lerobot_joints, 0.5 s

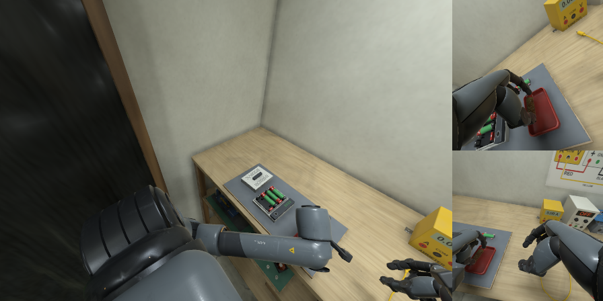R joints 70 77 -75 126 -125 49 -80, 480 -67 190, 0 48 -88, 98 -16 -8, 16, tips 17 24 123, 25 69 125, 6 44 75, -13 40 67. L joints 8 24 -40 118 -7 -86 55, 501 106 77, 1 0 -100, -99 -14 -1, 26, tips 12 -17 123, 26 -75 125, 6 -45 63, -14 -43 56. Torso joints 708. Base. Camera 101 67 655, 47 63 -62, 80 -60 0
{"right_j1.pos": 70.3, "right_j2.pos": 76.9, "right_j3.pos": -75.3, "right_j4.pos": 126.1, "right_j5.pos": -125.0, "right_j6.pos": 49.0, "right_j7.pos": -80.4, "right_grip.pos": 16, "right_thumb_x.pos": 16.9, "right_thumb_y.pos": 24.3, "right_thumb_z.pos": 123.3, "right_index_x.pos": 25.5, "right_index_y.pos": 68.8, "right_index_z.pos": 125.4, "right_middle_x.pos": 5.6, "right_middle_y.pos": 43.8, "right_middle_z.pos": 74.9, "right_ring_x.pos": -13.1, "right_ring_y.pos": 40.2, "right_ring_z.pos": 66.8, "left_j1.pos": 8.4, "left_j2.pos": 23.6, "left_j3.pos": -40.3, "left_j4.pos": 118.2, "left_j5.pos": -6.8, "left_j6.pos": -85.9, "left_j7.pos": 54.9, "left_grip.pos": 27, "left_thumb_x.pos": 12.2, "left_thumb_y.pos": -17.4, "left_thumb_z.pos": 123.4, "left_index_x.pos": 26.1, "left_index_y.pos": -75.1, "left_index_z.pos": 125.1, "left_middle_x.pos": 5.6, "left_middle_y.pos": -44.8, "left_middle_z.pos": 62.8, "left_ring_x.pos": -13.6, "left_ring_y.pos": -43.0, "left_ring_z.pos": 55.8, "t1.pos": 708.3, "forward.pos": 0.0, "left.pos": 0.0, "turn_left.pos": 0.0}

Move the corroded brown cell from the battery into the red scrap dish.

{"right_j1.pos": 70.2, "right_j2.pos": 77.4, "right_j3.pos": -75.4, "right_j4.pos": 126.0, "right_j5.pos": -124.5, "right_j6.pos": 48.6, "right_j7.pos": -81.2, "right_grip.pos": 16, "right_thumb_x.pos": 16.3, "right_thumb_y.pos": 24.0, "right_thumb_z.pos": 123.4, "right_index_x.pos": 25.4, "right_index_y.pos": 69.4, "right_index_z.pos": 125.2, "right_middle_x.pos": 5.6, "right_middle_y.pos": 43.8, "right_middle_z.pos": 75.0, "right_ring_x.pos": -13.2, "right_ring_y.pos": 40.2, "right_ring_z.pos": 67.1, "left_j1.pos": 8.8, "left_j2.pos": 23.1, "left_j3.pos": -40.9, "left_j4.pos": 117.5, "left_j5.pos": -7.9, "left_j6.pos": -86.6, "left_j7.pos": 55.6, "left_grip.pos": 12, "left_thumb_x.pos": 18.2, "left_thumb_y.pos": -32.4, "left_thumb_z.pos": 121.4, "left_index_x.pos": 25.1, "left_index_y.pos": -60.2, "left_index_z.pos": 122.1, "left_middle_x.pos": 5.6, "left_middle_y.pos": -44.8, "left_middle_z.pos": 63.0, "left_ring_x.pos": -13.4, "left_ring_y.pos": -42.4, "left_ring_z.pos": 55.7, "t1.pos": 708.3, "forward.pos": 0.0, "left.pos": 0.0, "turn_left.pos": 0.0}
